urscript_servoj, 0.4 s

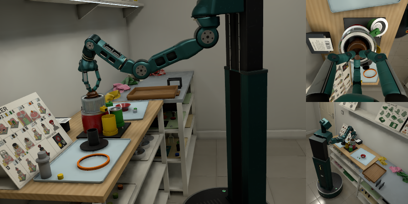R joints 15 62 69 -25 -98 -151, 639 -197 1016, 0 0 -100, -57 82 0, 11, tips 0 -13 152, 13 7 152, -12 7 152. Torso joints 594. Base. Camera 659 1332 1320, -21 -94 -26, -97 24 -9
servoj([0.2626, 1.0853, 1.2107, -0.4308, -1.7138, -2.6305])
rq_move(236)
set_thumb([0.000, -0.013, 0.152])
set_index([0.013, 0.007, 0.152])
set_middle([-0.012, 0.007, 0.152])
set_torso([0.594])
set_base([0.000, 0.000, 0.0000])

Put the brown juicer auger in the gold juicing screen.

servoj([0.2612, 1.0729, 1.2167, -0.4311, -1.7079, -2.6265])
rq_move(255)
set_thumb([0.000, 0.002, 0.145])
set_index([-0.005, -0.005, 0.140])
set_middle([0.005, -0.004, 0.140])
set_base([0.000, 0.000, -0.0003])
